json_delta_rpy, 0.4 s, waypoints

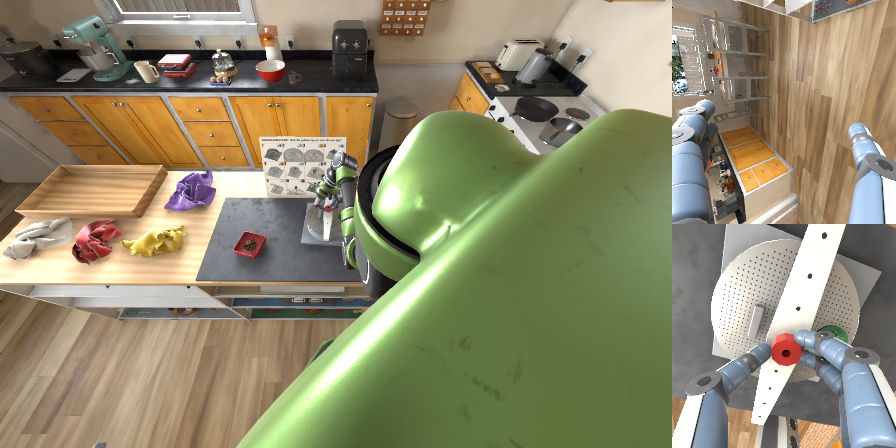R 468 -536 143, 0 0 -100, -56 -83 0, 23, tips 0 -21 145, 12 19 147, -12 20 147. L 408 407 267, 71 41 -57, -49 -28 -82, 126, tips 0 75 145, 12 -74 147, -12 -74 147. Base. Head -54 56. Camera 75 -59 922, 33 -45 -83, -81 -59 0

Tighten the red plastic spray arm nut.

{"right": {"position": {"x": 0.6, "y": -1.0, "z": -0.3}, "rotation": {"roll": -0.1, "pitch": 0.0, "yaw": -31.6}, "grip": 0.04, "thumb": {"thumb_x": 0.0, "thumb_y": 8.1, "thumb_z": -3.0}, "index": {"index_x": 0.0, "index_y": -7.1, "index_z": -2.6}, "middle": {"middle_x": 0.0, "middle_y": -8.7, "middle_z": -3.4}}, "left": {"position": {"x": 0.2, "y": 0.0, "z": -0.1}, "rotation": {"roll": 0.0, "pitch": 0.1, "yaw": 0.0}}}
